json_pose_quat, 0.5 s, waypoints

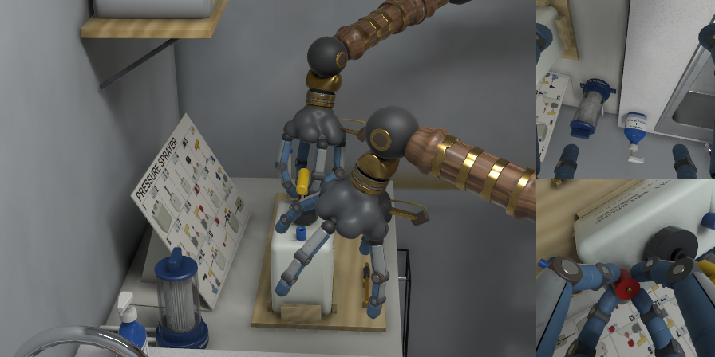R 617 232 212, 1 32 -95, 72 66 23, 25, tips 0 -22 178, 22 0 179, 0 22 179, -22 0 178. L 403 543 268, 36 5 -93, -91 23 -35, 195, tips 0 110 179, 110 0 179, 0 -110 179, -110 0 179. Base. Camera -191 1672 1084, 47 -76 -45, -86 -52 -3
{"right": {"position": [0.617, 0.232, 0.212], "rotation": [0.061, -0.386, -0.908, -0.153], "gripper": 0.025, "thumb": [0.000, -0.022, 0.178], "index": [0.022, 0.000, 0.179], "middle": [0.000, 0.022, 0.179], "ring": [-0.022, 0.000, 0.178]}, "left": {"position": [0.403, 0.543, 0.268], "rotation": [0.159, -0.613, 0.768, -0.098], "gripper": 0.195, "thumb": [0.000, 0.110, 0.179], "index": [0.110, 0.000, 0.179], "middle": [0.000, -0.110, 0.179], "ring": [-0.110, 0.000, 0.179]}, "base": [0.000, 0.000, 0.000]}

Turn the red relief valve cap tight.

{"right": {"position": [0.618, 0.231, 0.212], "rotation": [0.081, -0.264, -0.951, -0.141], "gripper": 0.032, "thumb": [0.000, -0.026, 0.178], "index": [0.026, 0.000, 0.179], "middle": [-0.001, 0.026, 0.179], "ring": [-0.025, 0.000, 0.177]}, "left": {"position": [0.402, 0.542, 0.268], "rotation": [0.161, -0.614, 0.766, -0.097]}}
